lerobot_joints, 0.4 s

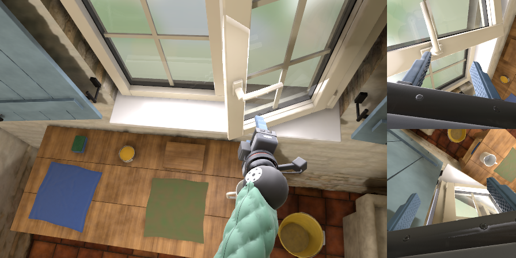R joints 8 141 14 92 144 -105 13, 525 -491 1868, 0 0 -100, 0 100 0, 110. L joints 154 16 -127 107 -79 26 -50, 733 -149 1704, 65 -49 -57, -26 57 -78, 65. Torso joints 945. Camera 529 90 2428, 39 -16 -91, -60 -79 -12
{"right_j1.pos": 8.3, "right_j2.pos": 141.5, "right_j3.pos": 14.1, "right_j4.pos": 92.4, "right_j5.pos": 144.3, "right_j6.pos": -104.6, "right_j7.pos": 12.9, "right_grip.pos": 100, "left_j1.pos": 153.6, "left_j2.pos": 16.2, "left_j3.pos": -126.6, "left_j4.pos": 107.4, "left_j5.pos": -79.1, "left_j6.pos": 25.8, "left_j7.pos": -50.3, "left_grip.pos": 59, "t1.pos": 945.0}

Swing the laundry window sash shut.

{"right_j1.pos": 7.8, "right_j2.pos": 141.8, "right_j3.pos": 14.3, "right_j4.pos": 92.3, "right_j5.pos": 144.5, "right_j6.pos": -104.4, "right_j7.pos": 13.0, "right_grip.pos": 100, "left_j1.pos": 151.7, "left_j2.pos": 12.2, "left_j3.pos": -125.5, "left_j4.pos": 110.0, "left_j5.pos": -115.0, "left_j6.pos": 28.1, "left_j7.pos": -8.4, "left_grip.pos": 54, "t1.pos": 945.1}
